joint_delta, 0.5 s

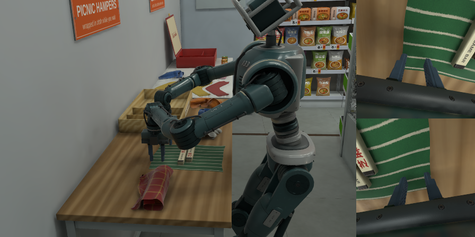R joints 69 29 -85 91 72 -85 -28, 467 -107 32, 0 1 -100, 100 -1 0, 35. L joints 64 20 -78 85 65 -90 -28, 475 58 31, 1 0 -100, -100 1 -1, 36. Torso joints 417. Base. Camera 175 1444 706, 14 -93 -34, -99 -13 -4

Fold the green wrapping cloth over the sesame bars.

R490497496484492512491500 L491495495486492513493500 B500500500
